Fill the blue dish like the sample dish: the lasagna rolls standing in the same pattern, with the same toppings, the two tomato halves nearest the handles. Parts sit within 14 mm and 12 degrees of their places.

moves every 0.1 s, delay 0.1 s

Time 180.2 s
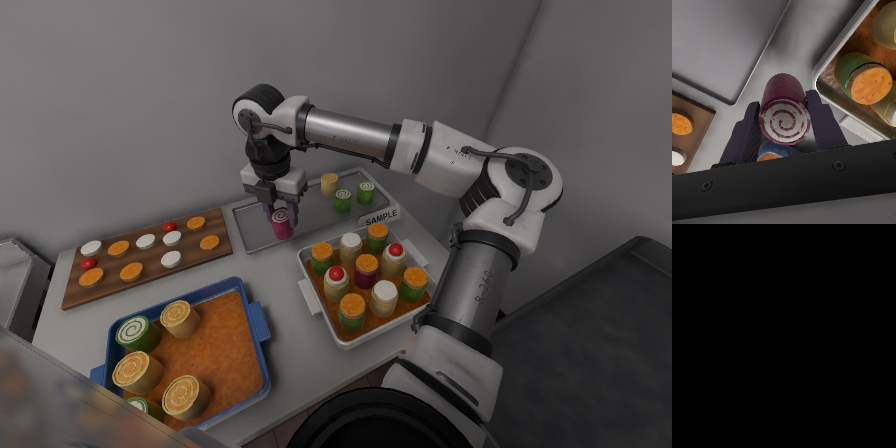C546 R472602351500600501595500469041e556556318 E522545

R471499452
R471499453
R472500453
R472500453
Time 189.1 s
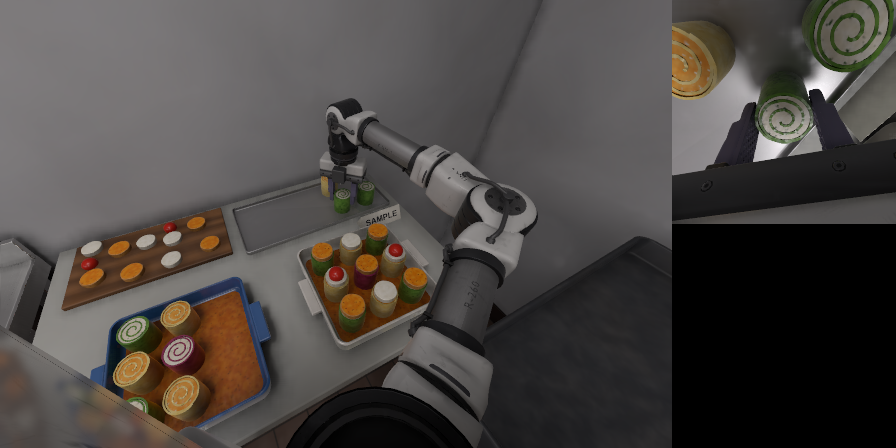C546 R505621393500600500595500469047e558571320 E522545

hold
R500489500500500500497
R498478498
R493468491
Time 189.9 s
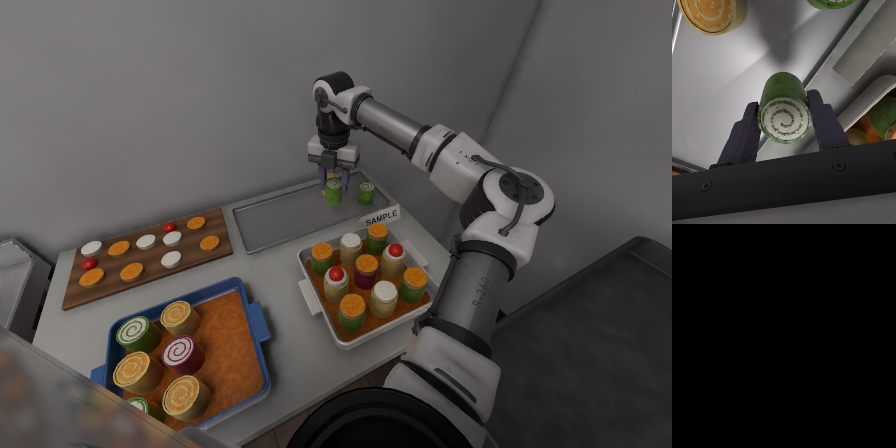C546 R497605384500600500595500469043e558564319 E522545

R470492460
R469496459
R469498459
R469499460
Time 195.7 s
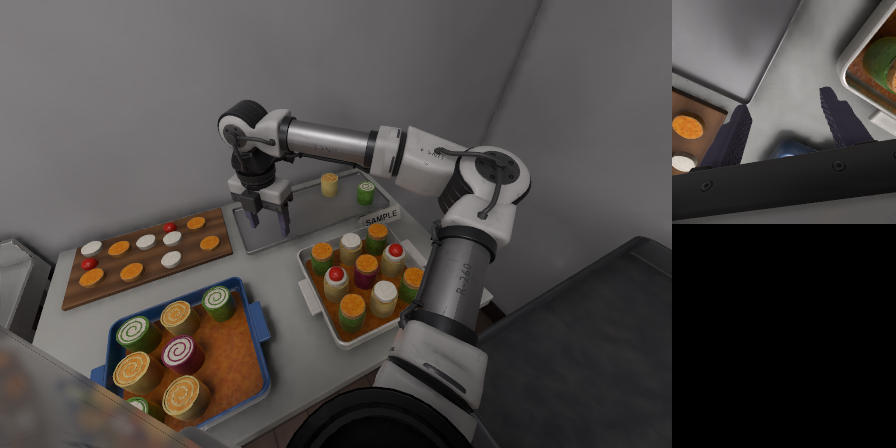C546 R464608351500600499594500465066e550558323 E522545

R525501548500502500500
R526501549
R525501549501501500500
R525501548501502500500
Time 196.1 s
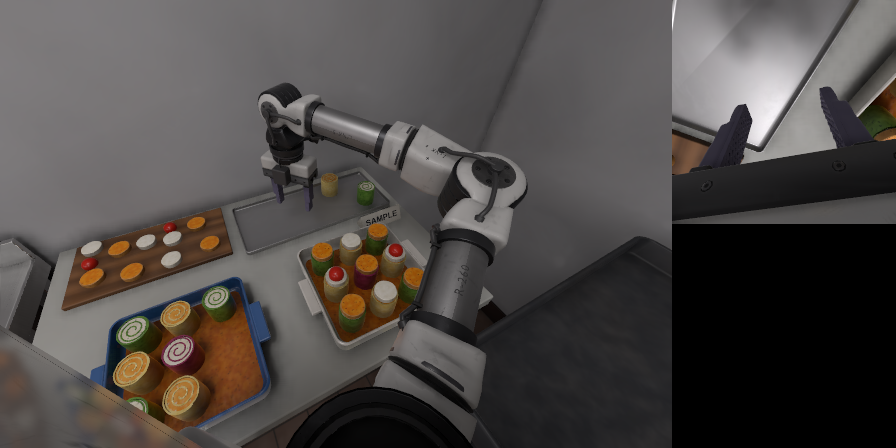C546 R477608375500600499593500463066e550561323 E522545

R525501548
R525501549
R525502549501501499500
R524503547501502499500
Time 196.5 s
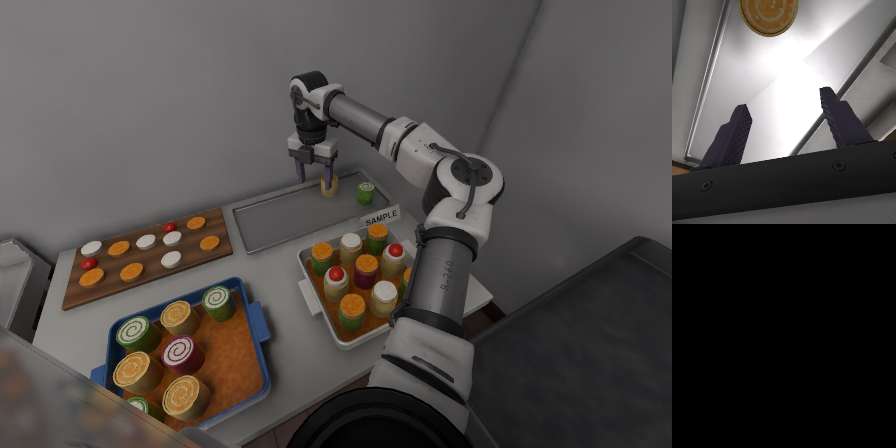C546 R488608396500600499592500461066e546563326 E522545

R520505540
R515507531501501500500
R507505517
hold
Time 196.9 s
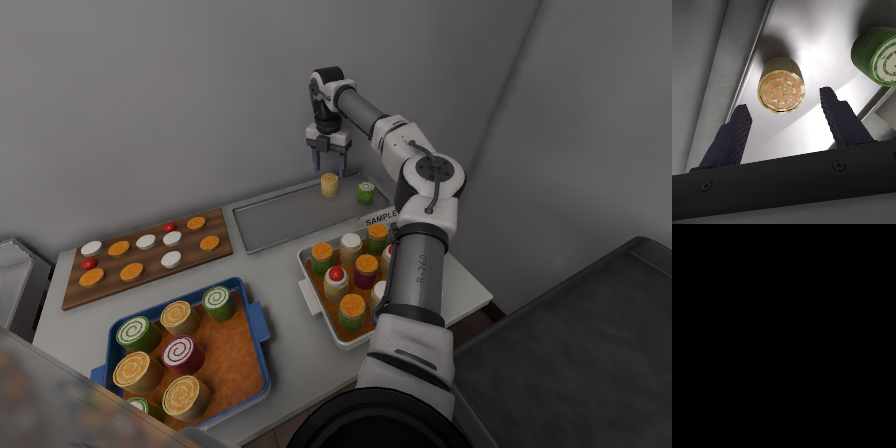C546 R495610410500600499591500459066e536565330 E522545

hold
R500500500
hold
hold
R499500500
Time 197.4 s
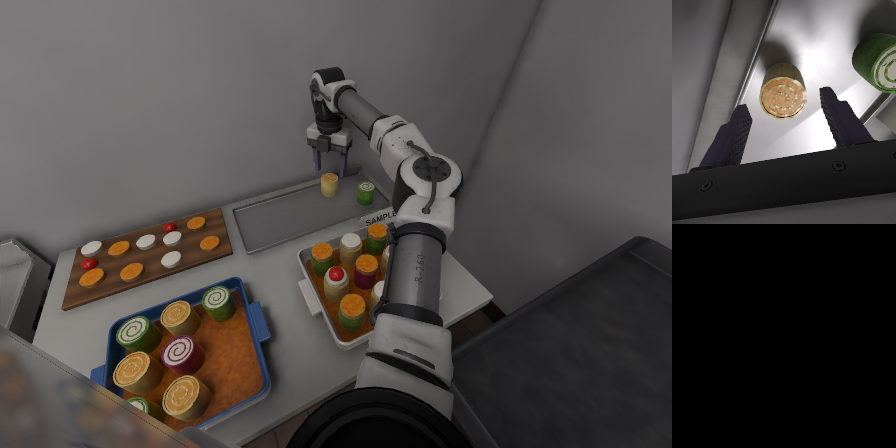C546 R496611412500600500591500459066e535565331 E522545

R499500501
hold
hold
hold
R500509499500500500497
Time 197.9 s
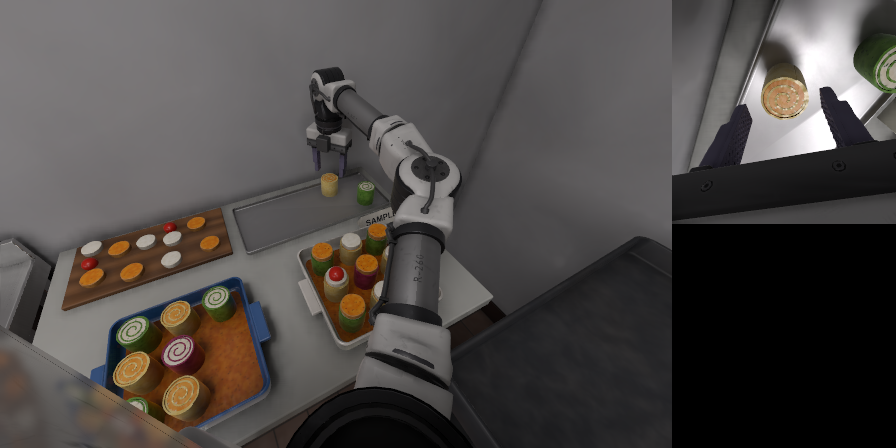C546 R495611412500600500591500459066e534565331 E522545

R500518499
R499521500
R498519500
R499515499
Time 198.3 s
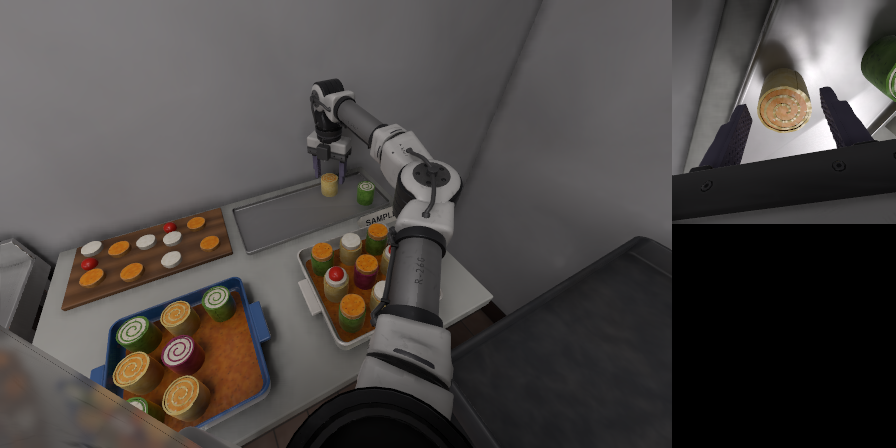C546 R495618412500600500591500459063e535568331 E522545

R500510499500500500497
R500505500
R500502500500500500497
R500500500
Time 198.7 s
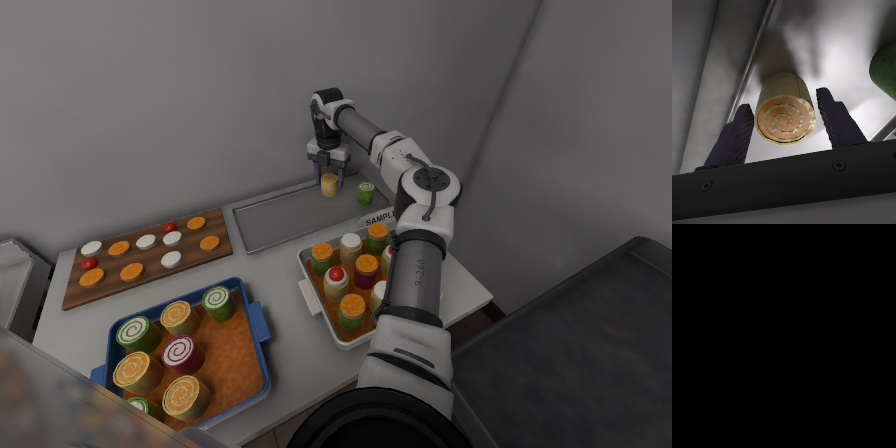C546 R495621412500600500591500459057e536570331 E522545

R500500500500500500497
hold
R500500500500500500497
hold
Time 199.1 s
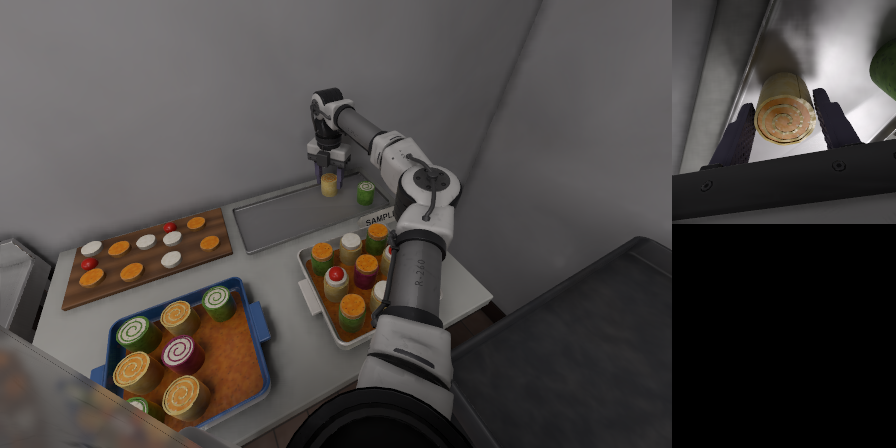C546 R495621412500600500591500459051e536570331 E522545

R500500500500500500497
hold
R500500500500500500497
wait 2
R500500500500500500497
hold
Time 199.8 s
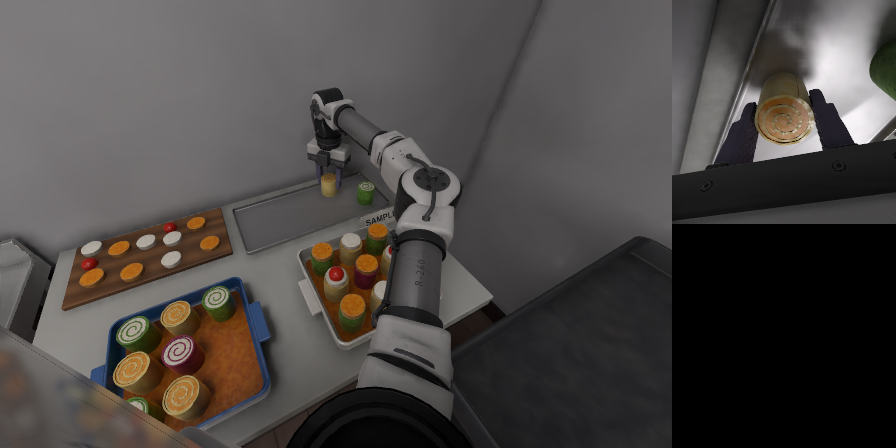C546 R495621412500600500591500459047e536570331 E522545

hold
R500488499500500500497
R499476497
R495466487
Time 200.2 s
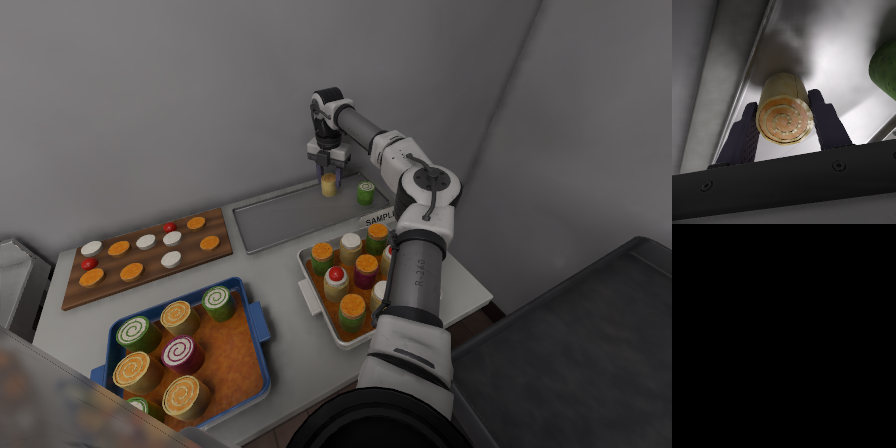C546 R495620412500600500591500459045e536570331 E522545

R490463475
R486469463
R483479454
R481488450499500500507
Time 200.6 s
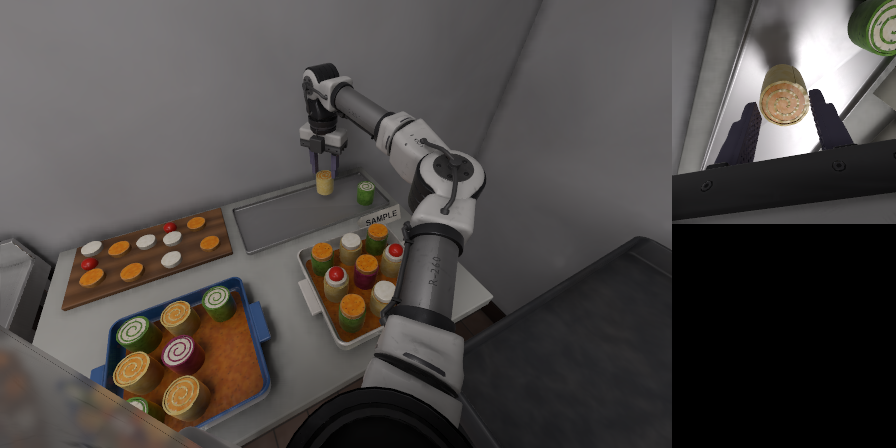C546 R491606402500600501591500459047e542562327 E522545

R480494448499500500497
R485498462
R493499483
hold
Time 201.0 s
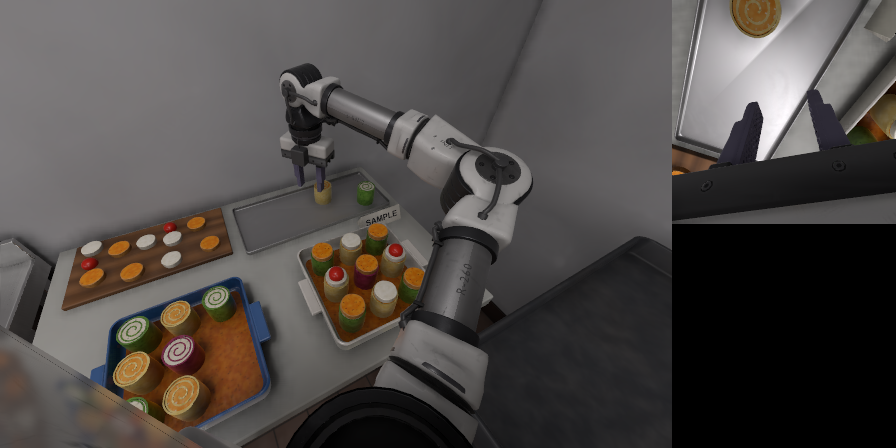C546 R484602382501600501591500459044e551558322 E522545

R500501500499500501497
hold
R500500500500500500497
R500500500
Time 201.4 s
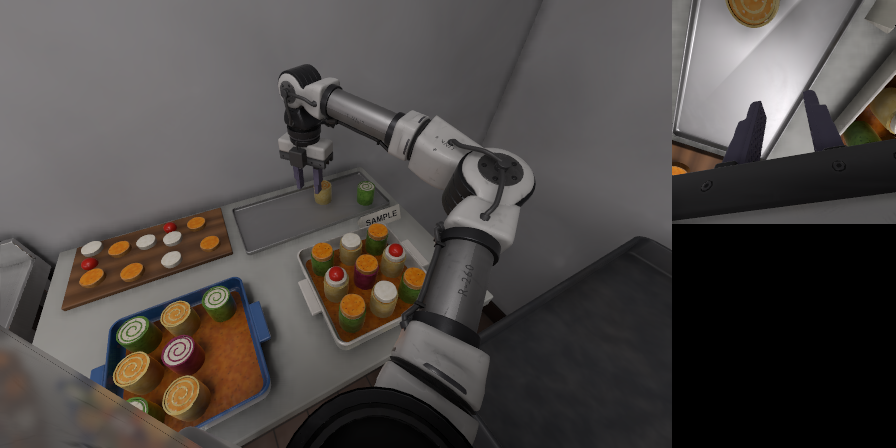C546 R484602381500600500591500459037e551559322 E522545

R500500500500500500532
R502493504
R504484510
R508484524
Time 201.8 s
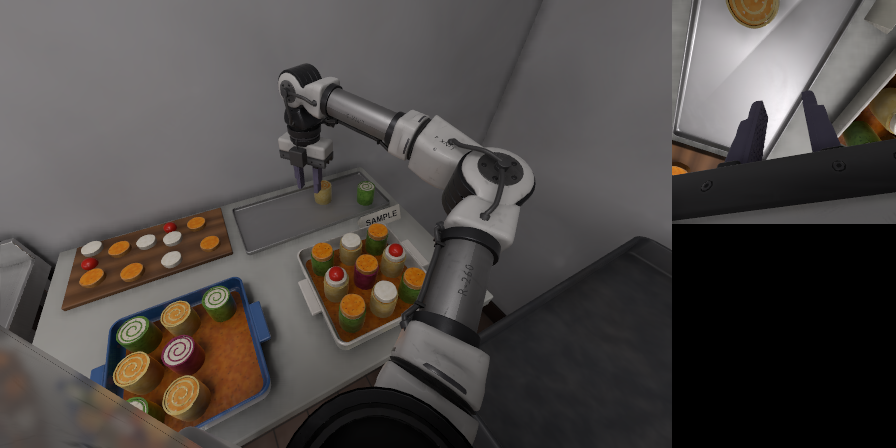C546 R484602381500600500591500459034e551558322 E522545

R512491538
R514507543
R513523538
R509532526
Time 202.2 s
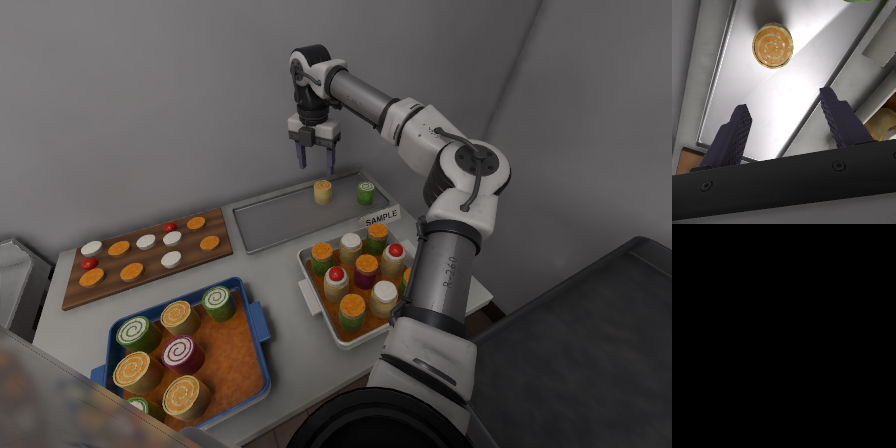C546 R488598395500600499591500459066e543558326 E522545

R504533513
R502523504
R501510501
hold
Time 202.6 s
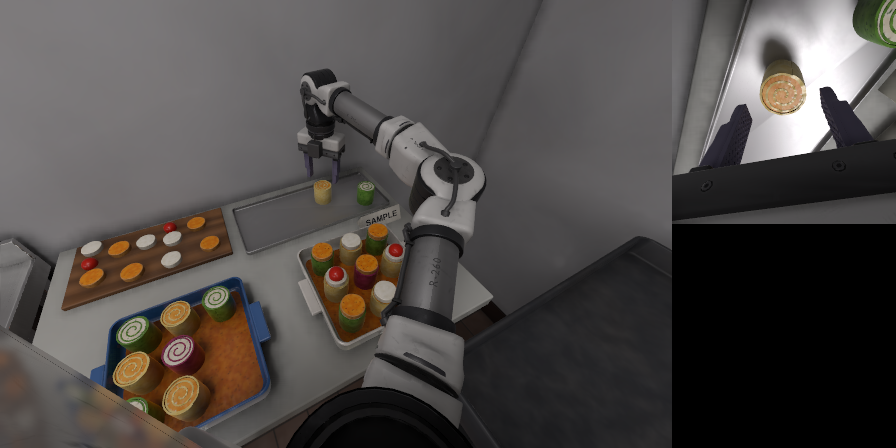C546 R491610403500600500591500459066e541564328 E522545

hold
R499509500500500500497
R499518500
R499522500
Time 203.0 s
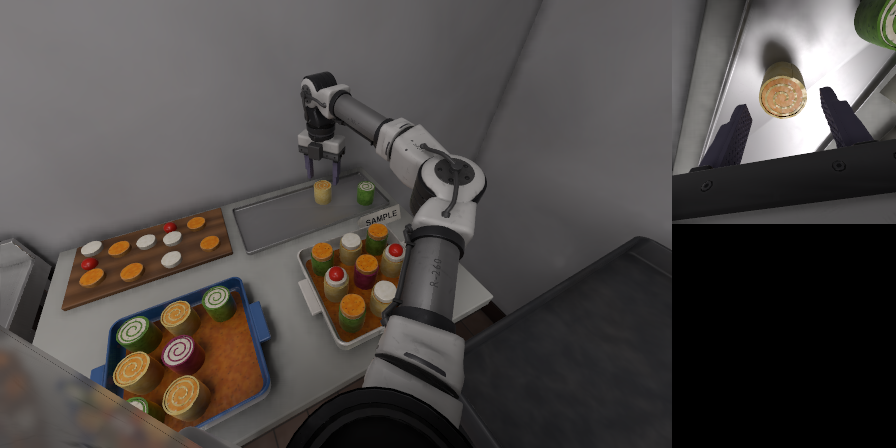C546 R491612403500600500591500459066e541565328 E522545

R500519500
R500514500500500500497
R500509500
R499505500500500500497
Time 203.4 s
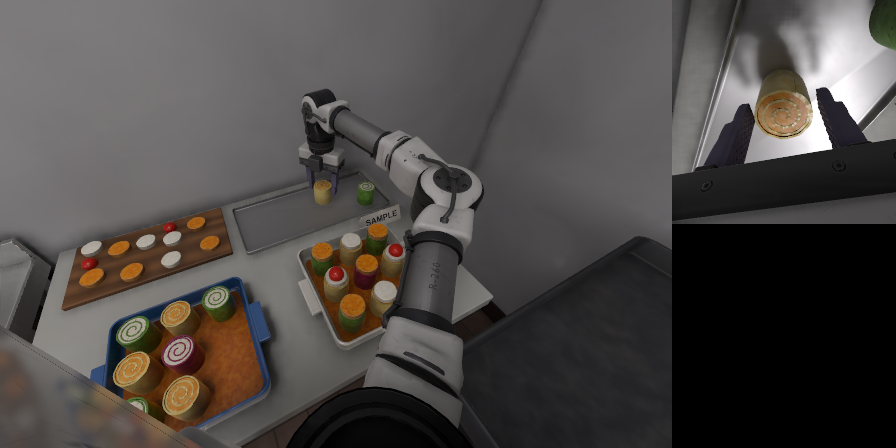C546 R491620403500600500591500459060e542569329 E522545

hold
R500500500500500500497
hold
R500500500500500500497
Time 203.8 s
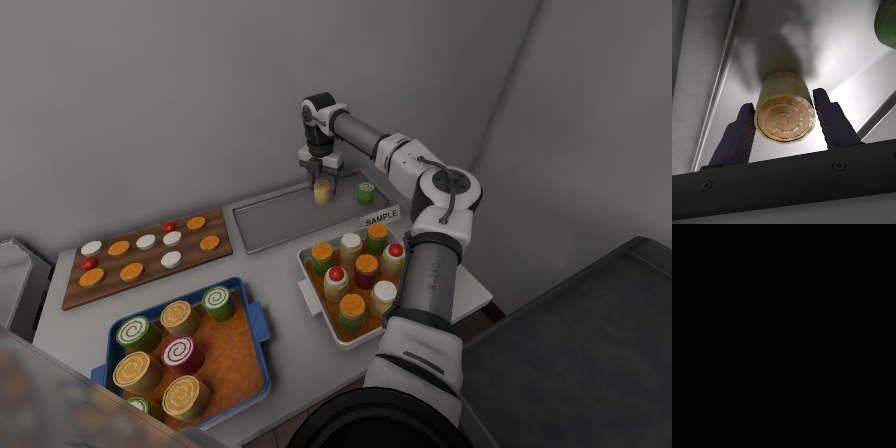C546 R490621403500600500591500459054e542570329 E522545

hold
R500500500500500500497
hold
R500500500500500500497
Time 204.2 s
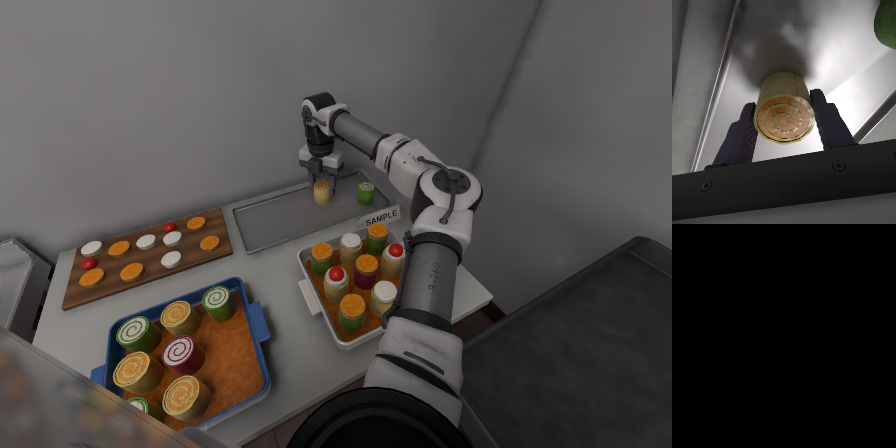C546 R491621403500600500591500459049e542570329 E522545

hold
hold
R500500500500500500497
hold
hold
R500500500500500500497
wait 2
R500489499
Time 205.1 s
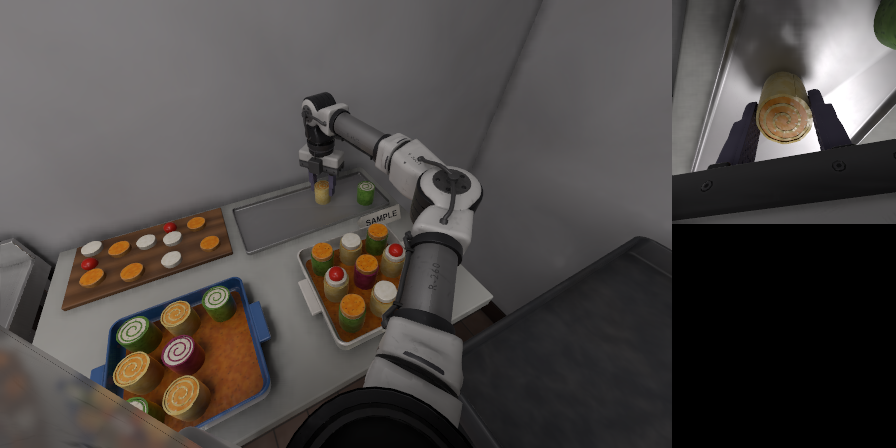C546 R491621403500600500591500459045e542570329 E522545

R499476497500500500497
R495465487
R490463474
R486469461
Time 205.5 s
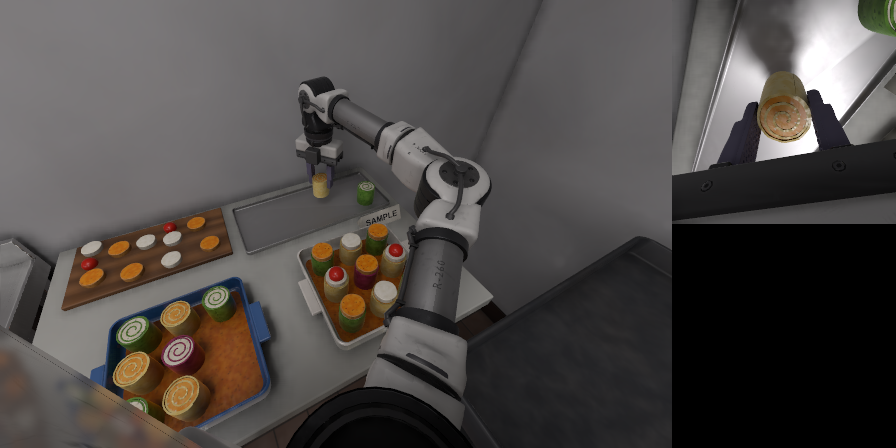C546 R489610399500600500591500459043e543565328 E522545

R483479453500500500497
R481488449
R480494447
R480497447
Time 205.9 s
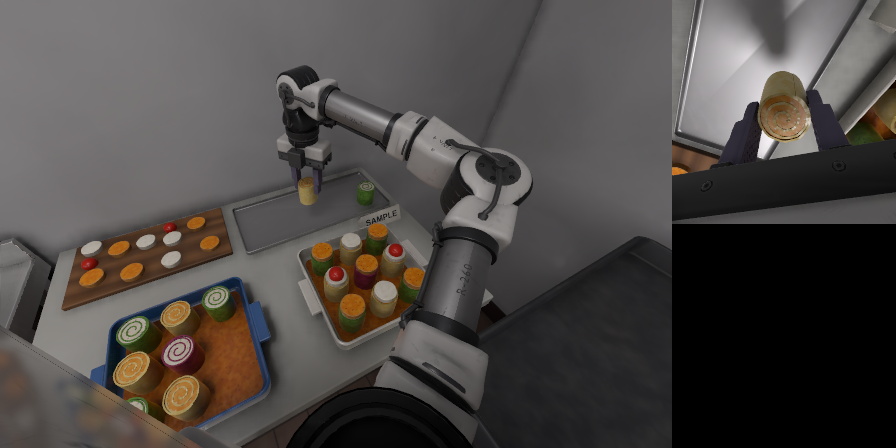C546 R482603379500600501591500459042e551559322 E522545

R479498446
R480499446
R479500446
R480500447499500501497
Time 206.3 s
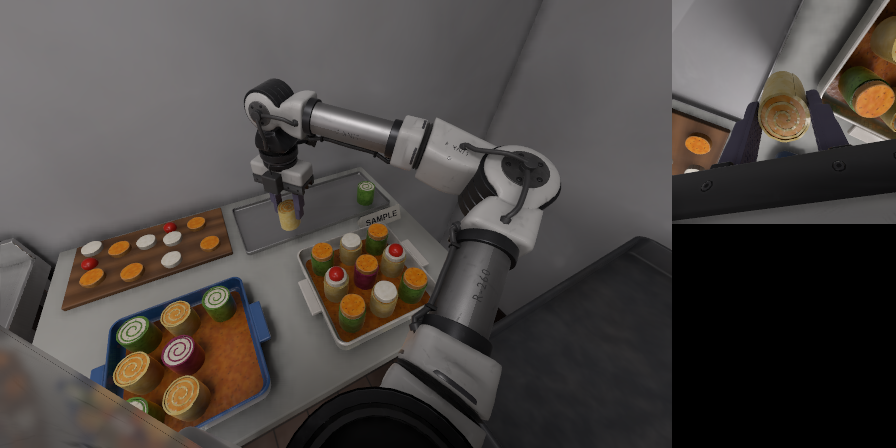C546 R473602356500600501591500459042e555556319 E522545

R480500447
R480500446
R479499446
R479499446
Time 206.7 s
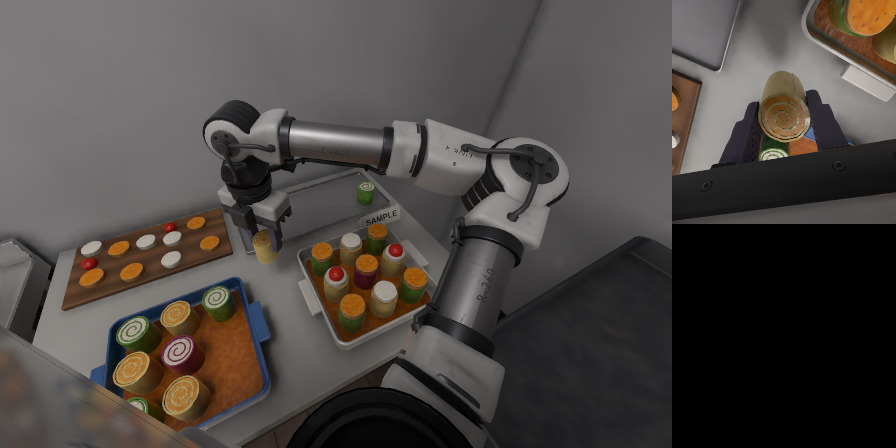C546 R465602333500600500591500459041e555553317 E522545

R479500447
R480502447e478498511
R480502448e474505516
R483505456e474501513
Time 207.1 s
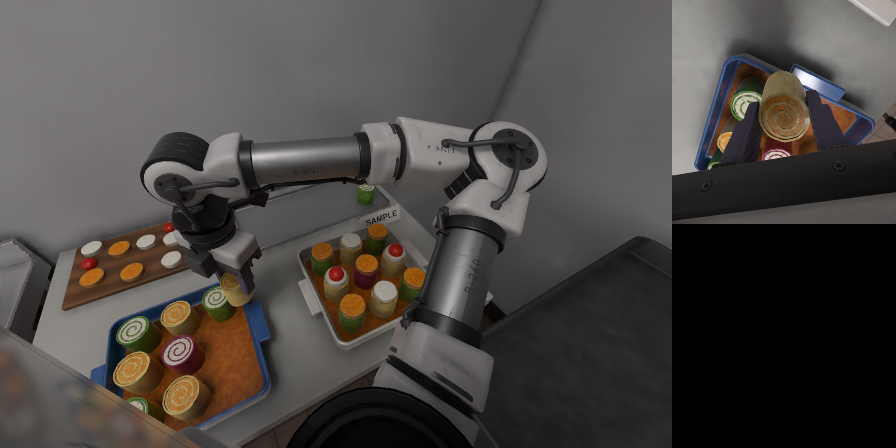C546 R457603310500600500591500459041e548549320 E522545

R487506466e478496508
R493504481
hold
hold
